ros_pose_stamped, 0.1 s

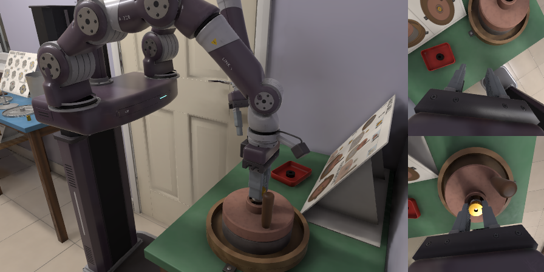R 551 -103 131, 0 0 -100, -7 -100 1, 29. L 437 116 175, 26 -28 -92, -74 -67 -1, 46. Base. Camera 717 -644 515, -46 79 -41, 87 49 -1
right_pose: {position: {x: 0.5510, y: -0.1027, z: 0.1314}, orientation: {x: 0.999, y: -0.035, z: -0.001, w: 0.003}}
right_gripper: {position: 0.0289}
left_pose: {position: {x: 0.4367, y: 0.1163, z: 0.1751}, orientation: {x: 0.897, y: -0.397, z: 0.181, w: 0.075}}
left_gripper: {position: 0.0457}
base: {forward: 0.0000, left: 0.0000, turn_left: 0.000}

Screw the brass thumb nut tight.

right_pose: {position: {x: 0.5511, y: -0.1023, z: 0.1323}, orientation: {x: 0.991, y: -0.135, z: -0.002, w: 0.003}}
right_gripper: {position: 0.0010}
left_pose: {position: {x: 0.4365, y: 0.1165, z: 0.1751}, orientation: {x: 0.897, y: -0.397, z: 0.181, w: 0.075}}
base: {forward: 0.0000, left: 0.0001, turn_left: 0.000}
